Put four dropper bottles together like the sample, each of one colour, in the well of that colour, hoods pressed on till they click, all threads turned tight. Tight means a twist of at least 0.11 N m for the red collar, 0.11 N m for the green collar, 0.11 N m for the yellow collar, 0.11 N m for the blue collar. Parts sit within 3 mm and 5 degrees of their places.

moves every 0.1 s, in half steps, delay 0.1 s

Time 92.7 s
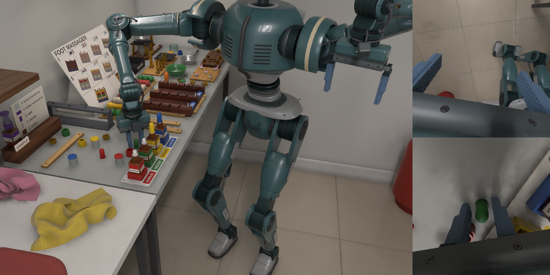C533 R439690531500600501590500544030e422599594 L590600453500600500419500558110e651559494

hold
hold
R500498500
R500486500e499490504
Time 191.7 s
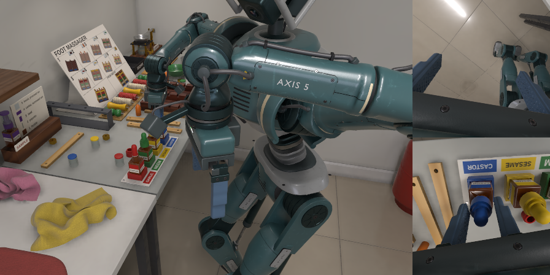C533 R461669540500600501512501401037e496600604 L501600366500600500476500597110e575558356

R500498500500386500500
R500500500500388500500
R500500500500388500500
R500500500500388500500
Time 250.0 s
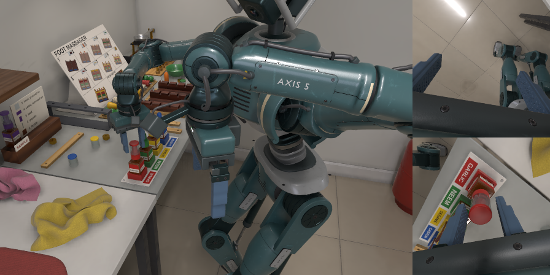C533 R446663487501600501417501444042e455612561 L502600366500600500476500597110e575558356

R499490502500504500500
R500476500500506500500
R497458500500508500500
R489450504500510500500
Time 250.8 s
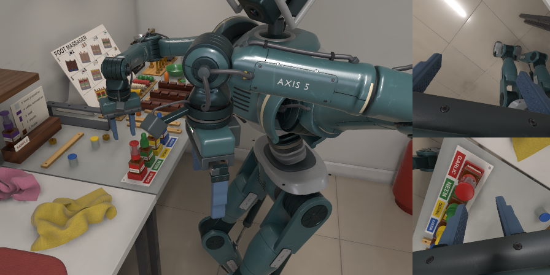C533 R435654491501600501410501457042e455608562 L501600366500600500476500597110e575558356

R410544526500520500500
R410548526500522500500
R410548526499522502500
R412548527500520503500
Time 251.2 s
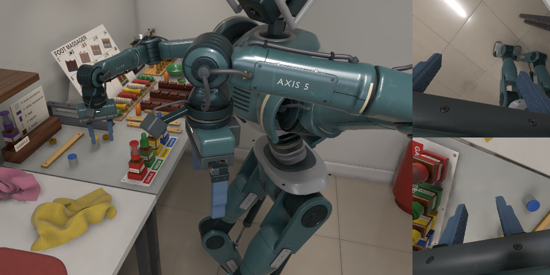C533 R416663496502600500404502472042e454611560 L501600366500600500476500597110e575558356

R412550527502520501500
R413550525502520501500
R421546521499520502500
R431538519499516502500
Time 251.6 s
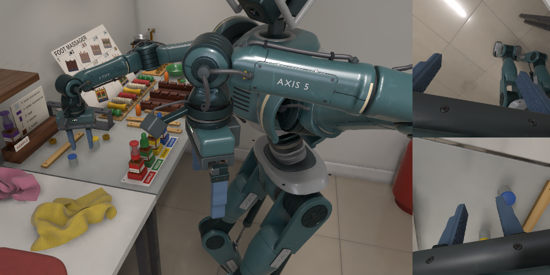C533 R398674502502600500401502487042e452613551 L501600366500600500476500597110e575558356

R449528513502512501500
R468516508502508501500
R485508503
hold
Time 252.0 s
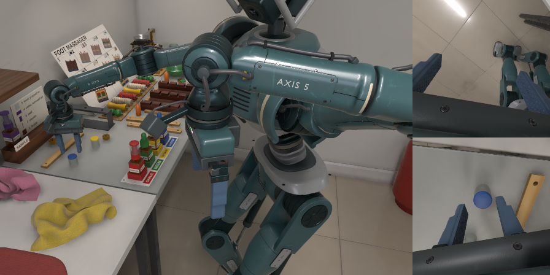C533 R390678504502600501400502493042e451614545 L501600366500600500476500597110e575558356

hold
hold
R501514498
R503528500
R502538501
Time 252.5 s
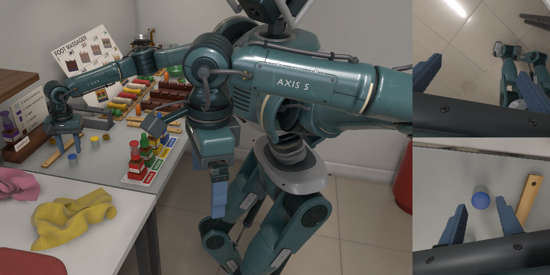C533 R390680503501600501400501493042e451615544 L501600366500600500476500597110e575558356

R500536500
R500528500
R500514500
R500506500
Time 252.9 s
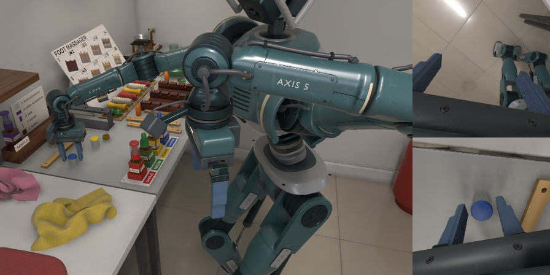C533 R390686504501600501400502493042e452618543 L501600366500600500476500597110e575558356

hold
hold
R500500500500500500481
hold
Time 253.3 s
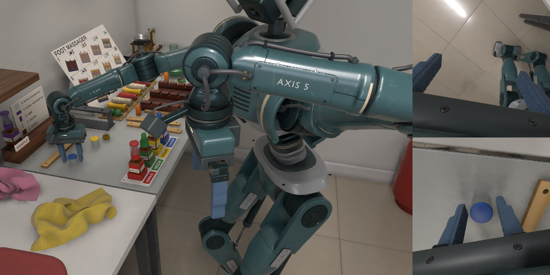C533 R390687504501600501400501493041e452618542 L501600366500600500476500597110e575558356

hold
hold
R500498500
R500486500500500500494
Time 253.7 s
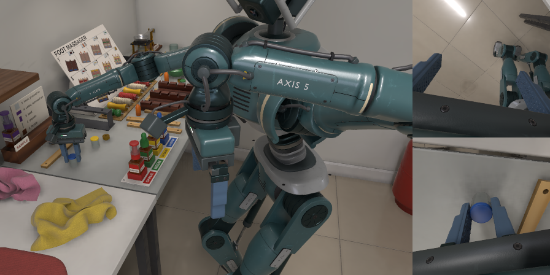C533 R390687504501600501400501493029e452618543 L501600366500600500476500597110e575558356

R500468500
R498442499
R500418500
R500400500
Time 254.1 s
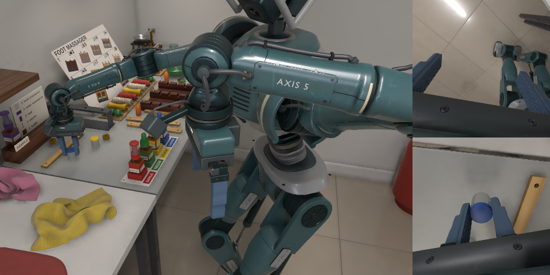C533 R390675504501600501400501493029e451613546 L501600366500600500476500597110e575558356

R503396503
R518408509503500500500
R539428518
R566452533503500500500
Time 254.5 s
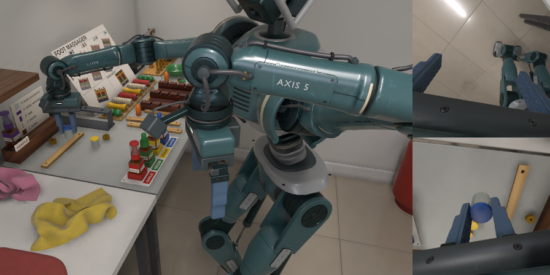C533 R394655505501600502400501493029e451605553 L501600365500600500476500597110e575558356

R589472546504500501500
R601488550
R604498550504500498500
R604504550e550496578
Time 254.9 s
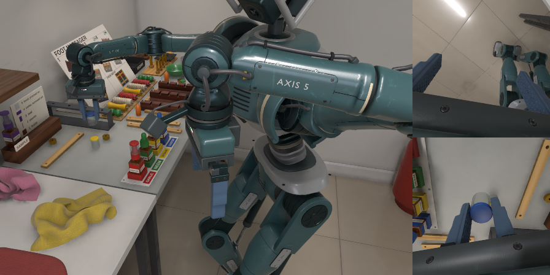C533 R414651516499600505400499493029e460605572 L501600366500600500476500597110e575558356

R602504551504500498500e554492574
R602504551504500498500e557490569
R604504550504500498500
R604504550504500498500
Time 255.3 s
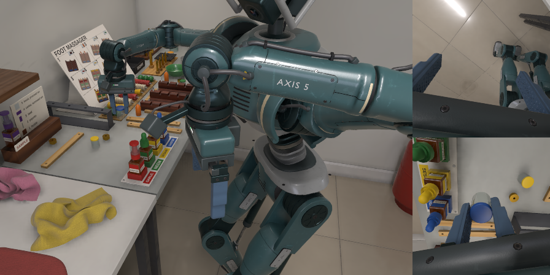C533 R436651527499600508400500493029e472603588 L501600366500600500476500597110e575558356

R601504550504500498500
R593504547
R586504540503500500500
R562506529
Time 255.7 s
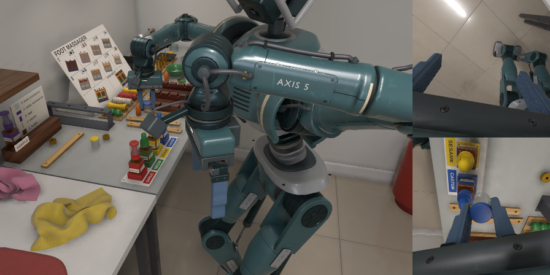C533 R456652537499599510400499493029e488600600 L501600366500600500476500597110e575558356

R535508518501500498500
R515508507
R504504501
hold
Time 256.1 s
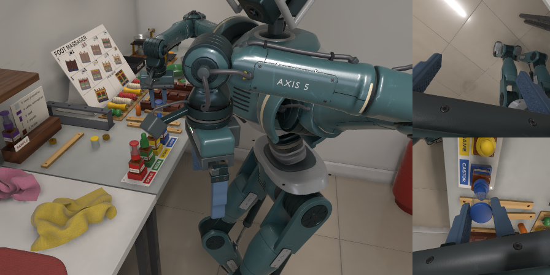C533 R461653539499599511400500493029e492599602 L501600366500600500476500597110e575558356

hold
hold
R498516499500508500500
R497530497503516500500
R498534499503518500500
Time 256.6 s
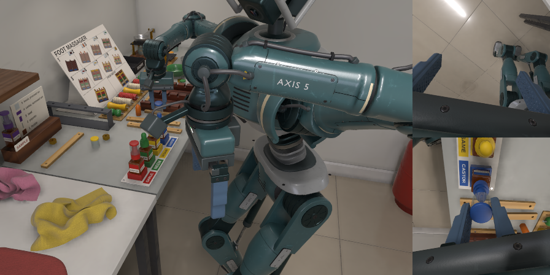C533 R461656539500599512400500498029e491600601 L501600366500600500476500597110e575558356

R498530499500516500500
R500520500
R500512500
R500504503500486500500
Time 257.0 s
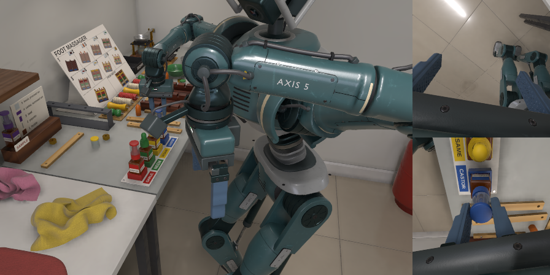C533 R461661539501599512400500505029e490601601 L501600366500600500476500597110e575558356

R499502504500472500500
R499502504499466502500
R500502503497470500500
R502500501496494499500
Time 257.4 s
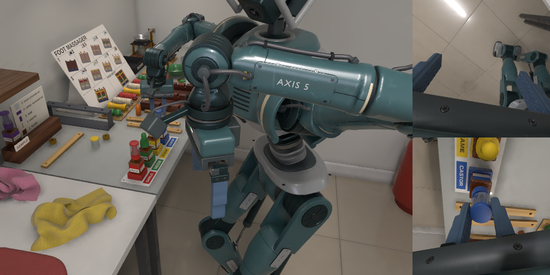C533 R461662540498599511401500484029e492600602 L501600366500600500476500597110e575558356

R500500500496520499500
R499500502496532499500
R499502502496530499500
R500502500494506501500
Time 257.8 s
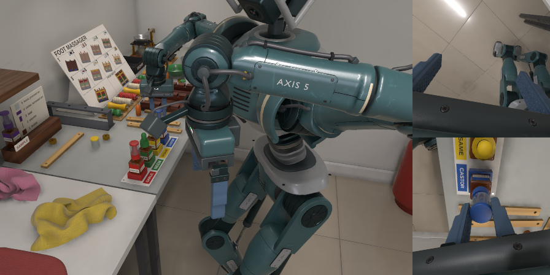C533 R461662540501600507400501502029e494600603 L501600366500600500476500597110e575558356

R501502498494480501500
R500502500493468499500
R500502500493468499500
R500502500494480501500
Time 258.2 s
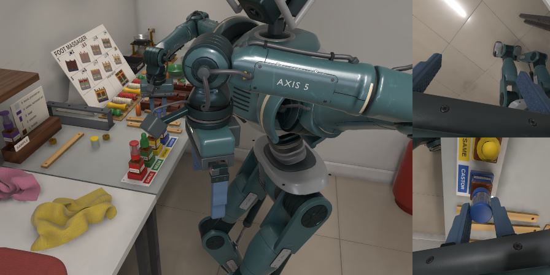C533 R461662540500600502401500483029e496599604 L501600366500600500476500597110e575558356

R500502500497492500500
hold
hold
R500500500500500500490
